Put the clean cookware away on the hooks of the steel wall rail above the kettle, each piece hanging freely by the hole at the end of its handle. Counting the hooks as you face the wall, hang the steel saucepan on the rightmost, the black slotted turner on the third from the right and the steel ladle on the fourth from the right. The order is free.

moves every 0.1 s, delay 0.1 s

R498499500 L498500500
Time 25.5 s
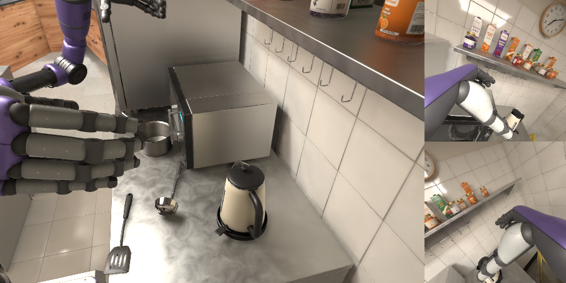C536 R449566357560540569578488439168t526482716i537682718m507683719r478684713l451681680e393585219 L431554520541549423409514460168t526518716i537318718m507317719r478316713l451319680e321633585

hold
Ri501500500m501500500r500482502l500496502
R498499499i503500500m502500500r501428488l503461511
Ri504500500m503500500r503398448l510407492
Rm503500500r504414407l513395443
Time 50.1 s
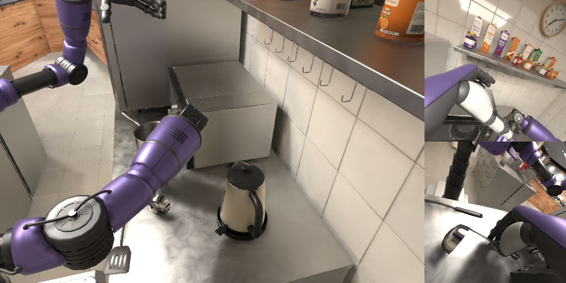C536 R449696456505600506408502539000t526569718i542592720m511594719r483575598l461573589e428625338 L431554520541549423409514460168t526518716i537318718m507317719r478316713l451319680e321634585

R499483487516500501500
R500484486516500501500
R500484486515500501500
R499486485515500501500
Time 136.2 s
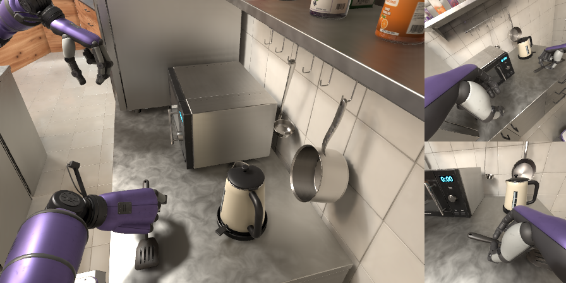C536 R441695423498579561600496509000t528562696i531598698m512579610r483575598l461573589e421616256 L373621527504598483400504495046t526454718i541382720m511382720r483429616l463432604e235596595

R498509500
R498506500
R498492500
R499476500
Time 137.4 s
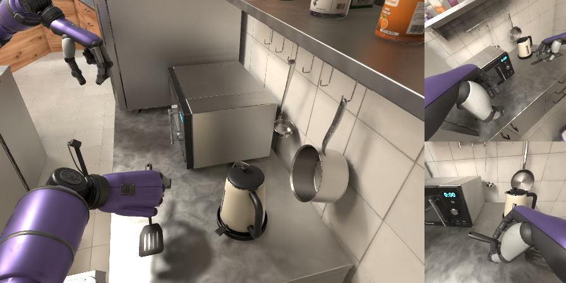C536 R447677424498579562600497508000t528562696i531598698m512579610r483575598l461573589e422604256 L373621527504598483400504495046t526454718i541382720m511382720r483429616l463432604e235596595

R507485502500500499500
R506486502
R503491501
hold
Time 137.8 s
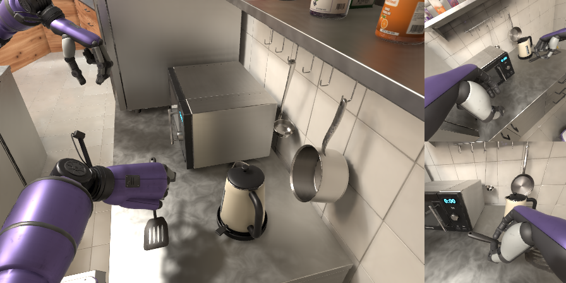C536 R450671425498579561600496508000t528562696i531598698m512579610r483575598l461573589e422600256 L373621527504598483400504495046t526454718i541382720m511382720r483429616l463432604e235596595

hold
hold
R508482497501503499500
R517465495501505498500
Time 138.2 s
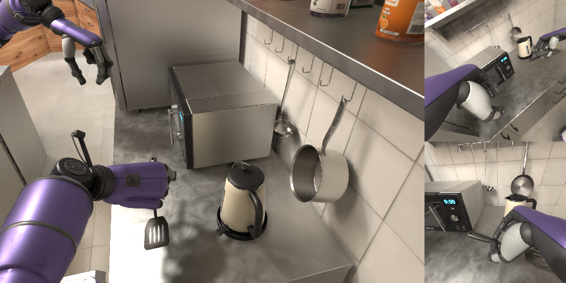C536 R451670425499579562600496508000t528562696i531598698m512579610r483575598l461573589e422599256 L374621527504598483400504495046t526454718i541382720m511382720r483429616l463432604e235596595

R521456494500506498500e501475503
R521457494499506498500
R521458495499507498500
R521459494500507498500
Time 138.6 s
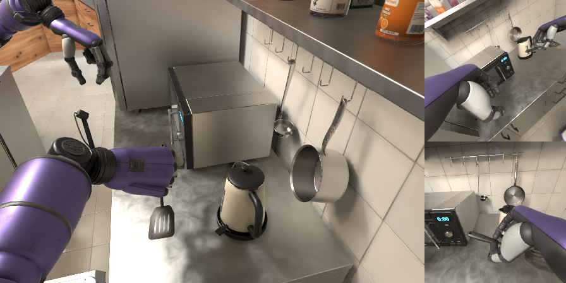C536 R460654423506578562600493499000t528562696i531598698m512579610r483575598l461573589e421591255 L373621527504598483400504496046t526454718i541382720m511382720r483429616l463432604e235596596

R520458494500506498500
R520458494500506497500e501482509
R520458495500507497500e501480509
R521459495500507497500
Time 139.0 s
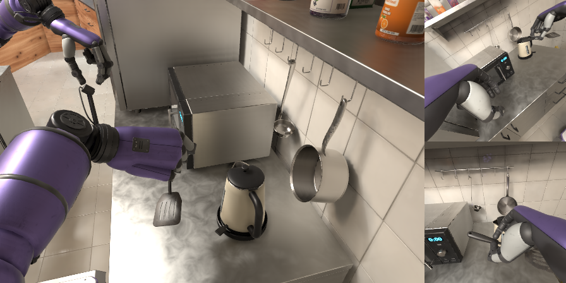C536 R471634420515577562599490488000t528562696i531598698m512579610r483575598l461573589e421581256 L374621527504598483400504496046t526454718i541382720m511382720r483429616l463432604e235596595

R522460497500507497500
R524460498501507497500
R525463501501507497500t505518492i502487494
R528466504502507497500
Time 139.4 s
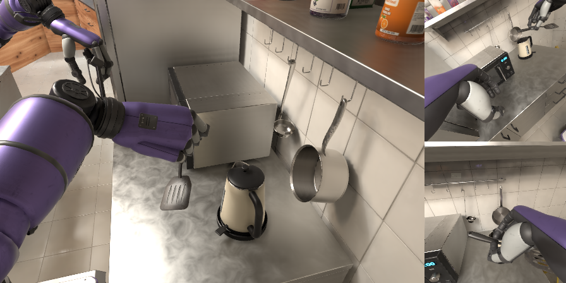C536 R483617419523576560597488478000t528562696i531598698m512579610r483575598l461573589e420573260 L373621527504598483400504495046t526454718i541382720m511382720r483429616l463432604e235596595

R531470509502508496500
R534472510502508495500e508495530
R534474512503508495500e508496532
R534474513503508495500e508498533
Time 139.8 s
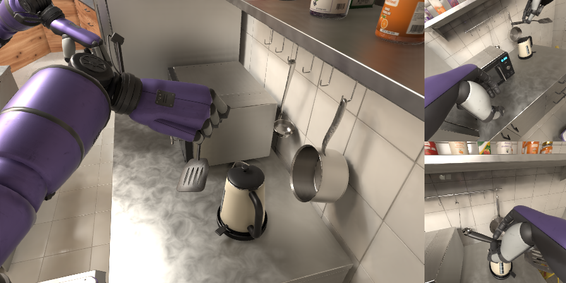C536 R496606422531574559594485469000t528562696i531598698m512579610r483575598l461573589e422567268 L374621527505598483400504495046t526454718i541382720m511382720r483429616l463432604e235596595

R534476513503508494500e508500535
R535477513503508494500
R537479513503507495500
R539481513503506496500
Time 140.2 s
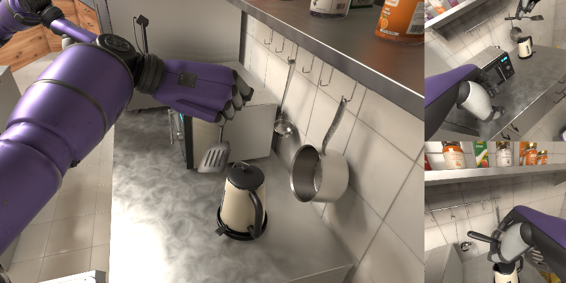C536 R515595428542570557589482458000t528562696i531598698m512579610r483575598l461573589e424564280 L373621527505598483400504495046t526454718i541382720m511382720r483429616l463432604e235595595

R540486512502505497500
R541490512501505497500
R540492512
R537494511502503497500
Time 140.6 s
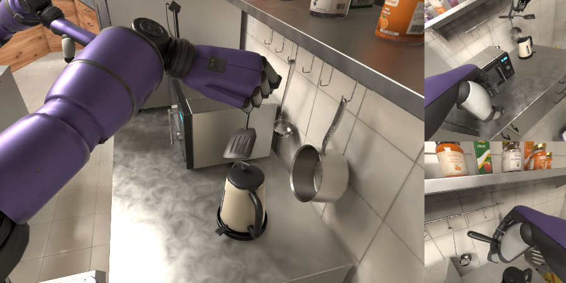C536 R531590433545570555586482453000t528562696i531598698m512579610r483575598l461573589e425563294 L373621527505598483400504495046t526454718i541382720m511382720r483429616l463432604e235596595

R530495507502503497500
R522496505501503497500
R515497504
R510498503501502497500
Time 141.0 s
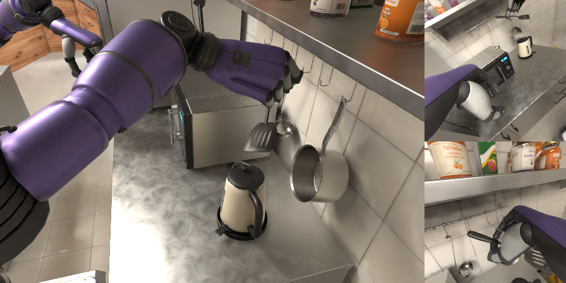C536 R547587437546570554585482451000t528562696i531598698m512579610r483575598l461573589e425563305 L374621527505598483400504495046t526454718i541382720m511382720r483429616l463432604e235596595

R508499503
R508499502
R504499501
hold
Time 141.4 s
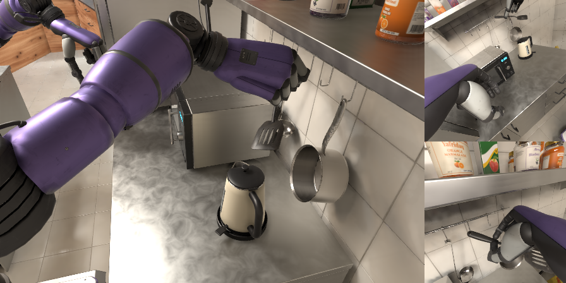C536 R551587439548569554584481450000t528562696i531598698m512579610r483575598l461573589e425564309 L374621527505598483400504495046t526454718i541382720m511382720r483429616l463432604e235596595

hold
R498499499500501499500
hold
R499500501
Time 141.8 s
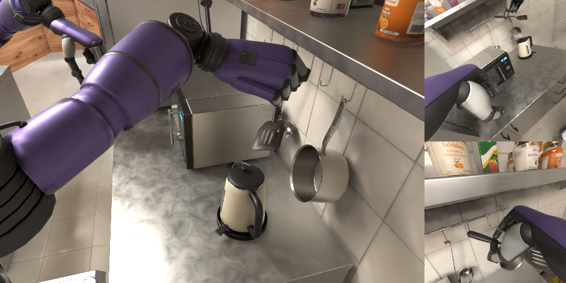C536 R551587438549568554584480449000t528562696i531598698m512579610r483575598l461573589e426564310 L373621527504598483400504495046t526454718i541382720m511382720r483429616l463432604e235596595

R503500501
R507499502499500501500
R509499503
R510499502499501500500 L499499500
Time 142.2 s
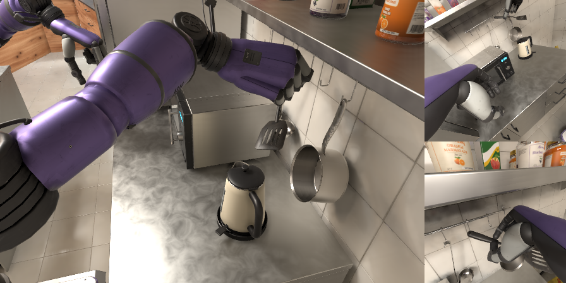C536 R554588440548569553584481449000t528562696i531598698m512579610r483575598l461573589e425564312 L373621527505598483400504495046t526454718i541382720m511382720r483429616l463432604e235596595

R510500501
R509499502499501499500
R507500501499501500500
R504499501499500501500
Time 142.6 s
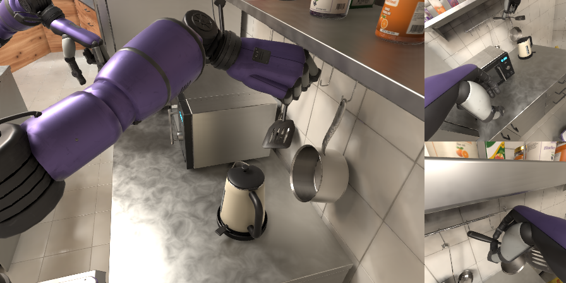C536 R559588440548571552584480449000t528562696i531598698m512579610r483575598l461573589e425565318 L374621527504598483400504495046t526454718i541382720m511382720r483429616l463432604e235595595

R503499500499499502500
R503499498499500502500
R501500498499500501500
R499501500499500501500
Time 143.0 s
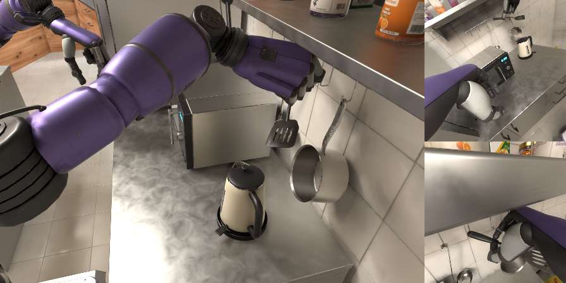C536 R561589441544574551585483450000t528562696i531598698m512579610r483575598l461573589e424565322 L374621527505598483400504495046t526454718i541382720m511382720r483429616l463432604e235595595

R498501500
R498501500500500501500
R499501498500500501500
R499500498499500502500
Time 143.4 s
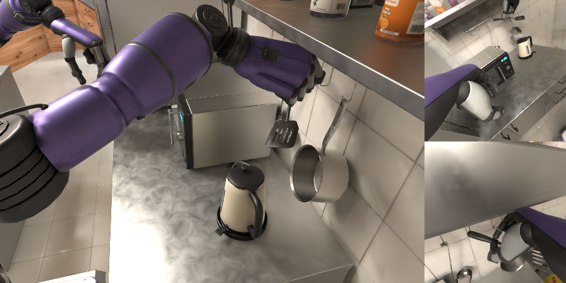C536 R561590441543575551586484451000t528562696i531598698m512579610r483575598l461573589e424565324 L374621527504598483400504495046t526454718i541382720m511382720r483429616l463432604e235595595

hold
hold
hold
R498499499
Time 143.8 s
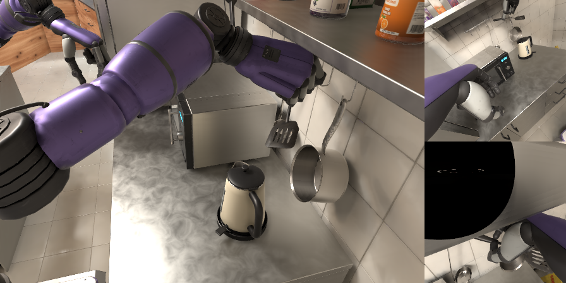C536 R562591441541576550586485451000t528562696i531598698m512579610r483575598l461573589e424565325 L374621527504598483400504496046t526454718i541382720m511382720r483429616l463432604e235595595

hold
hold
R497499500
R497500500
R497501500
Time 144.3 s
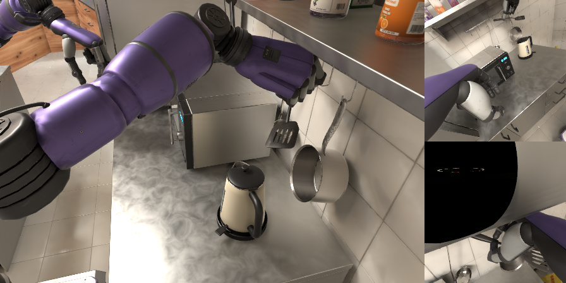C536 R562591441542576550586485451000t528562696i531598698m512579610r483575598l461573589e424565325 L374621527504598483400504495046t526454718i541382720m511382720r483429616l463432604e235595595

R498502499
R498501499
R498501499
R497500499500500501500
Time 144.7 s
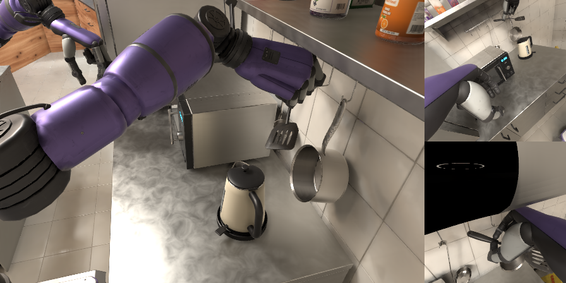C536 R562592441542576550586485451000t528562696i531598698m512579610r483575598l461573589e424566325 L374621527504598483400504495046t526454718i541382720m511382720r483429616l463432604e235596595

hold
hold
R498498499
R498499499500501499500
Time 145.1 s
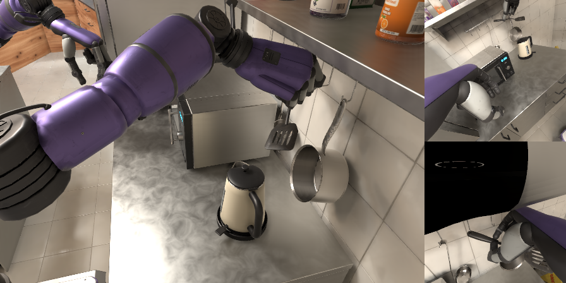C536 R562593441541576550586486451000t528562696i531598698m512579610r483575598l461573589e424566326 L374621527504598483400504495046t526454718i541382720m511382720r483429616l463432604e235595595

R497503500502502495500
R496507502503503491500
R497509502504504489500t505518491i502488494
R497509503504504490500
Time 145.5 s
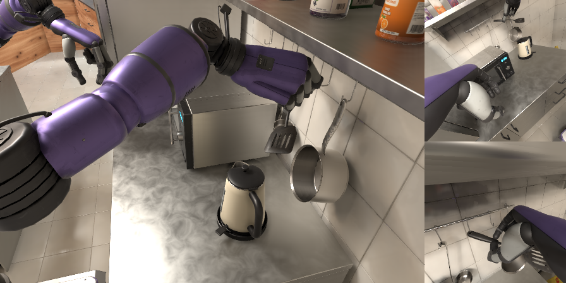C536 R562594442550570551582479447000t528562696i531598698m512579610r483575598l461573589e425567322 L374621527504598483400504496046t526454718i541382720m511382720r483429616l463432604e235596595

R497509504504504491500
R497508503504504491500
R498508503504504491500
R499510503505505490500
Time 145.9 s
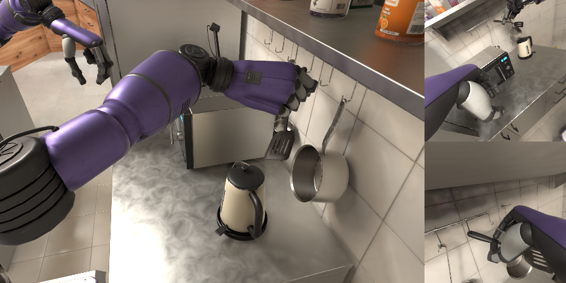C536 R562597443564558551575471440000t529562696i531598698m512579610r483575598l461573589e426572320 L374621527504598483400504496046t526454718i541382720m511382720r483429616l463432604e235595595

R499511504506505489500e499520523
R499511505506504489500e498514527
R501510505507503490500e497514528
R502509505509502492500e496514528
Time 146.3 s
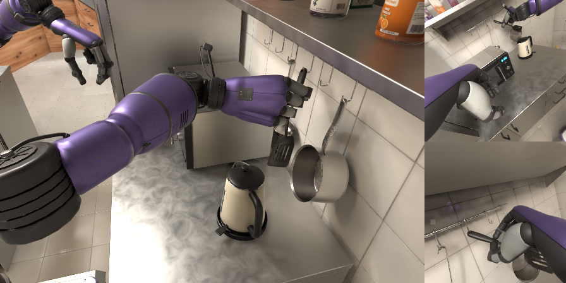C536 R564601445575541551565465433000t529562696i531598698m512579610r483575598l461573589e427576324 L374621527504598483400504495046t526454718i541382720m511382720r483429616l463432604e235596595

R501509504509500494500e497513524
R500508504509500497500e496511522
R501505503509500498500e497514524
R500505504508500499500e497516525
